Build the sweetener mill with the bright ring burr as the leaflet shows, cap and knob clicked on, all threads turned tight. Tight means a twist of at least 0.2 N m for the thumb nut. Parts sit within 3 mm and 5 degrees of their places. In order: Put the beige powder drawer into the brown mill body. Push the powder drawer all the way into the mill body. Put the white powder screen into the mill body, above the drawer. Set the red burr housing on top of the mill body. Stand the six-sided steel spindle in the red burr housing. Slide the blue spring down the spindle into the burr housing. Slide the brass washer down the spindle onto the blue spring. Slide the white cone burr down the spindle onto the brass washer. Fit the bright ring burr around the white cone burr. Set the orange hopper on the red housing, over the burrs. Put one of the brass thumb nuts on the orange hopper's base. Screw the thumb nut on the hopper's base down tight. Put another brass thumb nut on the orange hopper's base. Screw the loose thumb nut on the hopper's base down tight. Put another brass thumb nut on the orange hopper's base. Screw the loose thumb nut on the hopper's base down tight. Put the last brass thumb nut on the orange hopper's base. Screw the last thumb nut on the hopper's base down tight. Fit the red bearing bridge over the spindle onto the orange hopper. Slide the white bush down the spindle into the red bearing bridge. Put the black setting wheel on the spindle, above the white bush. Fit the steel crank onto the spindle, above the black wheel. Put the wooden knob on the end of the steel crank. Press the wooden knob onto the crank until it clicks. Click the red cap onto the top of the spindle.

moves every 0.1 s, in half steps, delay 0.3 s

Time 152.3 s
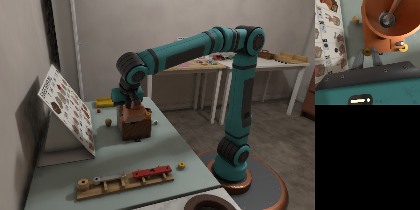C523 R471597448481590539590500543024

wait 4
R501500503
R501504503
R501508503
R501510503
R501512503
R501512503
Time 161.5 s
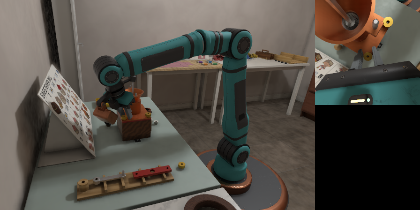C523 R473601451521591537587500450028

R500498475
R522496510
R533496538498498501504
R517496530500482500500
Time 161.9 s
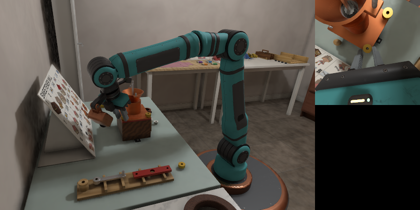C523 R470602446522590537587499450028

R498498504500462500500
R484498488500450500500
R490498491500448500500
R497496499500464500500
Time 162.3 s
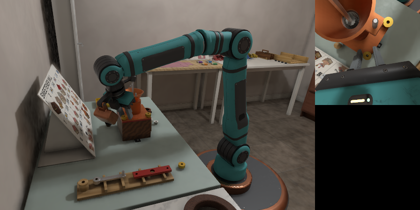C523 R473601450519591538590500456032

hold
hold
hold
hold
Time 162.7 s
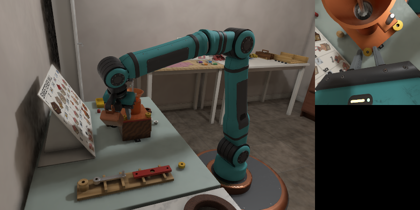C523 R471601448508591541598499482032

R504498501500500502482
hold
hold
hold
R502498502500502500500
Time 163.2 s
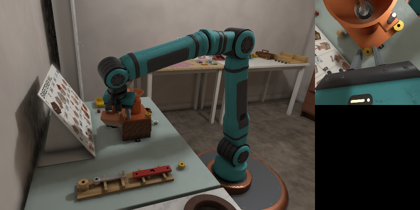C523 R471602448508591542598499482026

R502498502500514500500
R502498502500528500500
R502498502500532500500
R502498501500528500500
R501498502500522500500
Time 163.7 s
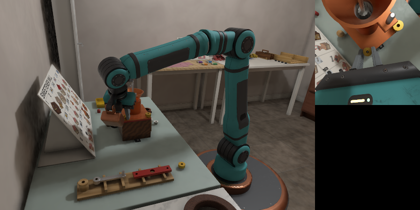C523 R471602448508591542598500481024

R503498501500500500500
hold
hold
hold
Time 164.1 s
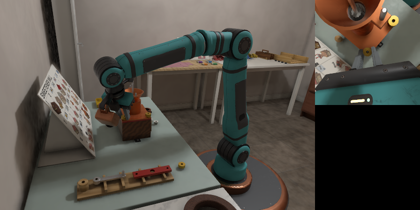C523 R471602448515591540594499465024

hold
R502498499500498500511
hold
hold
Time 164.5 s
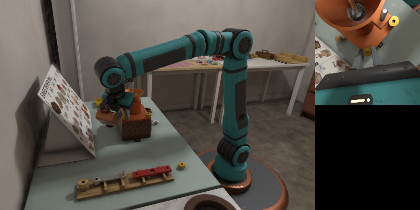C523 R471602448514591540594500467024

R499486496
R496466489
R497452478
R501446472
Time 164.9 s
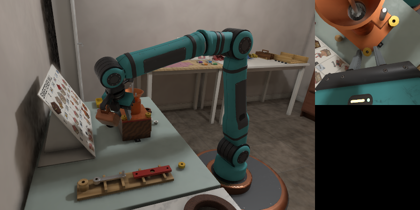C523 R471602448514591540595500468035

R518460466498500501500
R542482461496500501503
R571508453496502501500
R592528441494502502503
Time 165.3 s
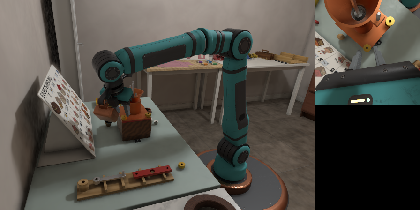C523 R471595445514591540595500468035

R606542434494502502500
R613546429492500503503
R615548428492500503500
R615546428492502503500
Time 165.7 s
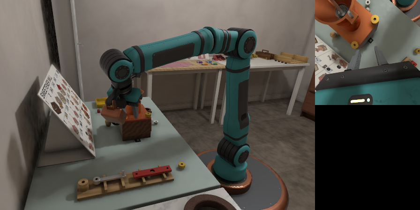C523 R481595436513591538595500467041

R613548429492502501500
R613548429492502501500
R611548429492502501500
R608546433492502501500
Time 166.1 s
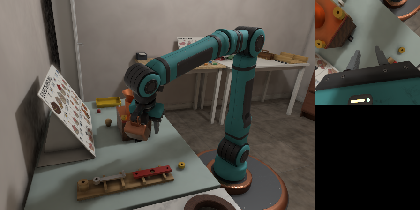C523 R501604424511593535594501467044

R587544446
R559542464496500499500
R531532480
hold
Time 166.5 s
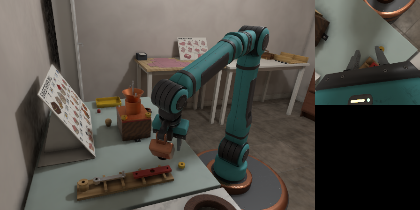C523 R520612411511594531594501467044

R504504499498502501500
hold
hold
hold
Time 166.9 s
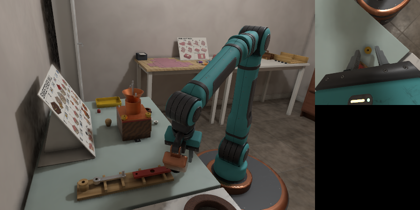C523 R528619406511595530594500467044

hold
hold
R499498504
hold
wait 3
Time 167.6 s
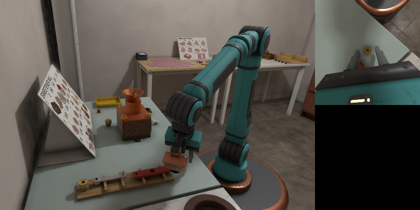C523 R528619406511595529594500466044

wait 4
R499514503
R498530501
R498540501
R500536500
R501522502
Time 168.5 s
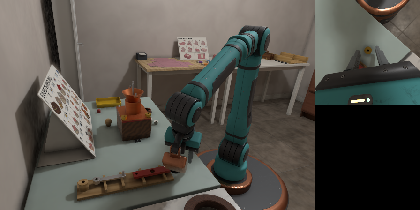C523 R528620406511595529594500466044

hold
hold
hold
R503496501498500501470
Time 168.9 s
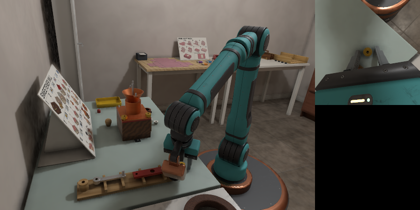C523 R528626406511595530594500466044

hold
hold
R501498502
hold
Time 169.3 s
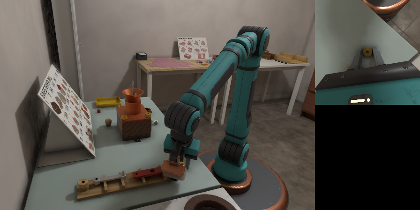C523 R528626406510595529594500466024

hold
R498480505
R491462510500502500500
R472450523500508500500
R452452537500516500500
R424450554500524500500
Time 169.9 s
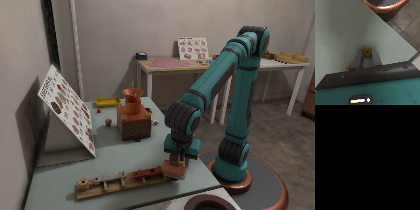C523 R528626406510595529594500466023

R407448569502530499500
R397442576502532499500
R394442578503534501500
R394442579501534502500
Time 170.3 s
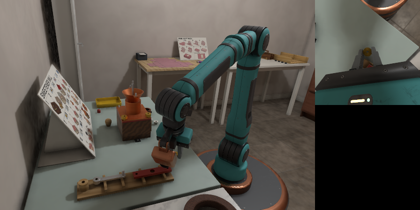C523 R520617411513595527591500458023

R392442579501534502500
R392442579501534502500
R392442577501534502500
R392442578501534501500
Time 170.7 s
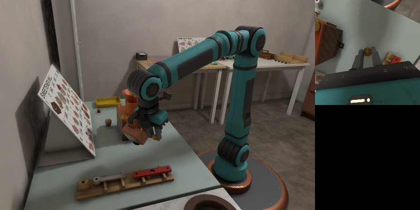C523 R501607425519595524580499440023

R395444580501532501500
R399452587502532501500
R407464597502534501500
R422482614501534498500
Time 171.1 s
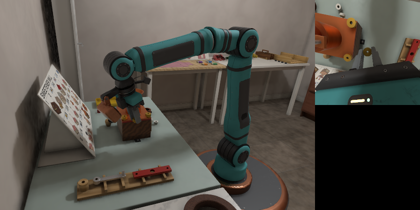C523 R482597438523595520565499424023

R442498624500534500500
R468512624502530501500
R490522613502528501500
R502530581502520501500
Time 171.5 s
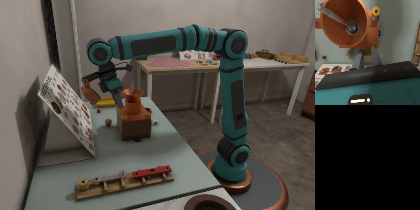C523 R465591455527595514548499412023

R505532549502512501500
R504522520
R503510505
hold
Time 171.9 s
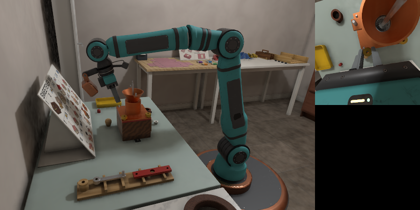C523 R460594476529595509532499405023

hold
hold
hold
hold
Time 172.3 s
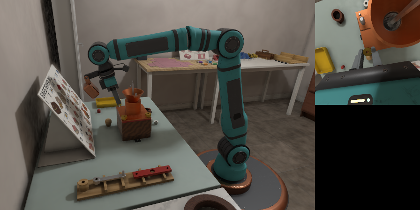C523 R461598478529595509530500405023

R505496497
hold
R505496497
hold
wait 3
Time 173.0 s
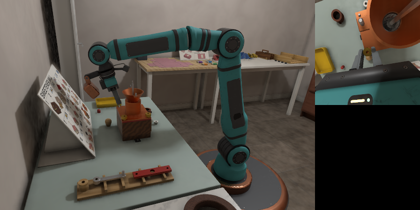C523 R461598478529595509530500405023

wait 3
R503500499
R503504499
R504508499
R504510499
R504510499
R503510499
R503510499
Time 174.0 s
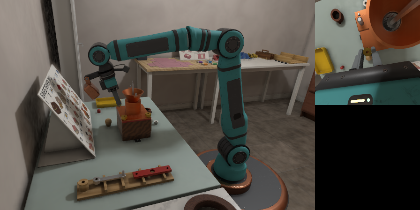C523 R461599478529595509530500405023

hold
R503498499
hold
hold
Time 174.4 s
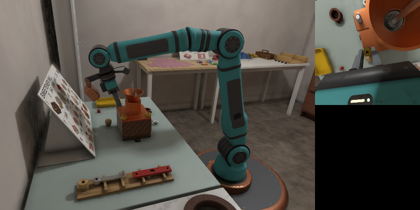C523 R461601478530595509530500405023

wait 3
R503498497499522502500
R501498496499544502500
R501498496499560502500
R501498496500562500500
R502498498500564500500
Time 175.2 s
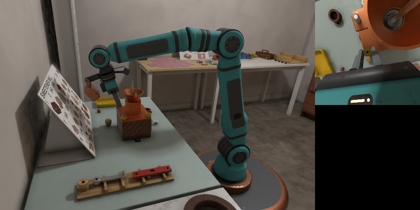C523 R461601478530595506519500402023

R502498498500564500500
R502498498498564500500
R502498498498560500500
R501498497500540500500
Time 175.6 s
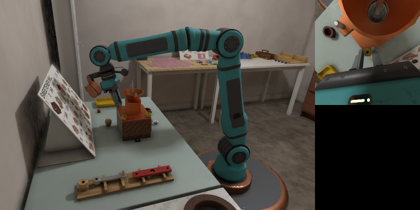C523 R461601478531595495485500401023

R501498497500520500510
R501498497500506500509
hold
hold
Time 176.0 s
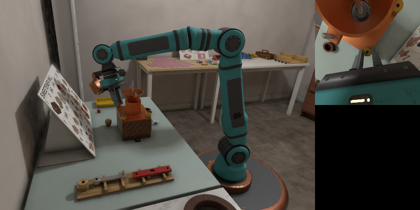C523 R461601477528595486455500411025

R504498500
R515500499494498489500
R523500497489498479500
R509502504488500481500
R489500514
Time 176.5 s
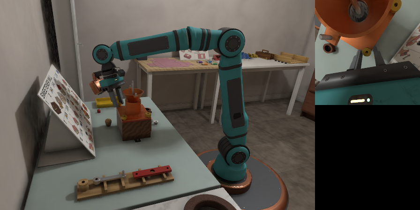C523 R461601477528595485453500412032

R476496519
R474496523
R485498531
R499498537502500499500
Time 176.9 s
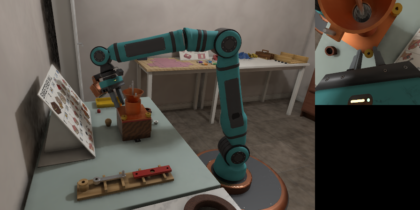C523 R462602478536591480453499411032

R515496537
R530496531
R537496514
R541498496
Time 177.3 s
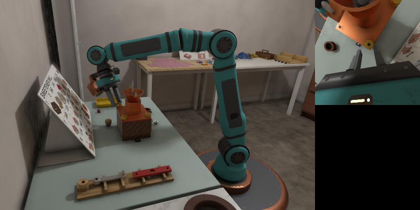C523 R458602482536591479453499412034

R543498483
R541498476
R535498472
R526498468
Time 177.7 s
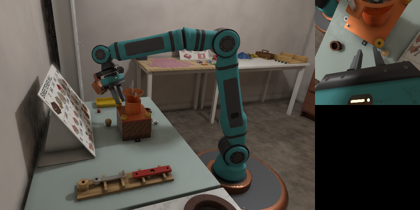C523 R463602487536591480453500412031

R512498462
R495498460
R480498466
R470498477
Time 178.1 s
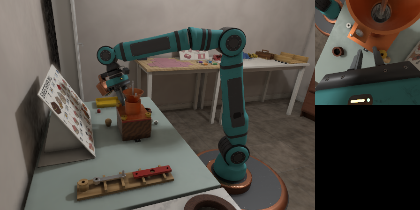C523 R469602483537591481453500412031

R465498493
R462498509
R465498518
R470496520
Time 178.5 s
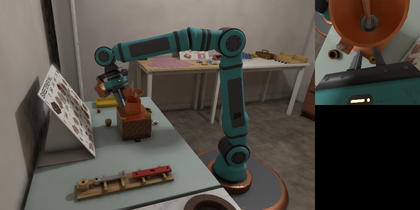C523 R466601477538591480454500411033

R477496525
R489496531
R503496537
R520496537
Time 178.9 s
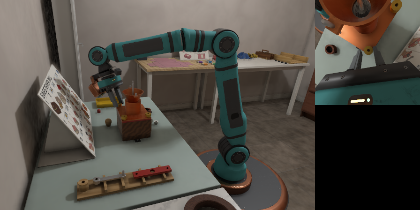C523 R460602479537591480454500411033

R534496525
R538498507
R541498492
R542498482
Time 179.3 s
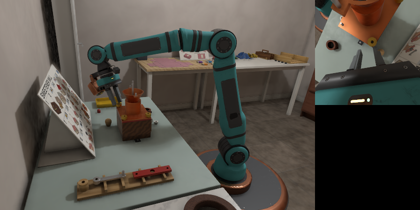C523 R459602485537591480453499412032

R539498475
R532498471
R521498466
R506498460
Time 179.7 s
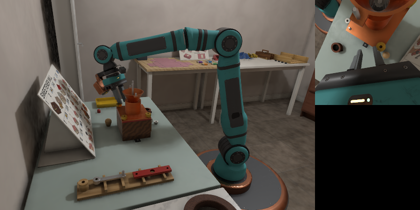C523 R465601486537591481453500412031

R490498460
R478498466
R469498484
R464498501
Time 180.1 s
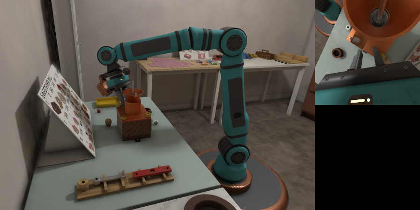C523 R470601481537591481454500411032

R464498512
R467498515
R470498507
R478498493500500500496
